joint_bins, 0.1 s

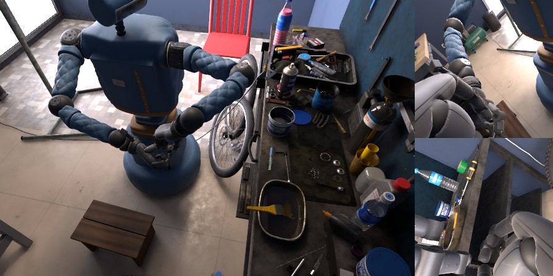R joints 83 -5 -91 71 -85 9 -92, 504 311 85, -42 90 4, 81 40 -44, 0, tips 18 36 108, 24 52 109, 6 45 63, -14 43 56. L joints 122 64 -104 94 134 -81 -72, 504 308 133, 0 -1 -100, 16 99 -1, 24, tips 17 -26 123, 25 -67 125, 6 -67 125, -13 -41 66. Torso joints 214. Camera 1057 563 876, -63 -13 -76, -20 98 0

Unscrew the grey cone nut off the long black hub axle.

128 128 128 128 128 128 129 0 128 128 128 128 128 128 128 128 128 128 128 128 127 115 126 116 130 106 92 64 128 128 128 128 128 128 128 128 128 128 128 128 128
